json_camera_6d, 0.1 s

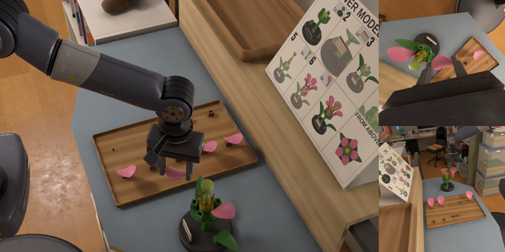R -29 99 1124, -1 67 74, -97 -18 15, 49. Base. Camera 1098, 0 -68 -73
{"arm": {"position": [-0.029, 0.099, 1.124], "rotation": [-0.232, 0.722, -0.652, -0.973, -0.181, 0.145], "gripper": 0.049}, "base": [0.000, 0.000, 0.000]}

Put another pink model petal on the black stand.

{"arm": {"position": [-0.010, 0.115, 1.076], "rotation": [-0.420, 0.664, -0.619, -0.907, -0.315, 0.278], "gripper": 0.039}, "base": [0.000, 0.000, 0.000]}
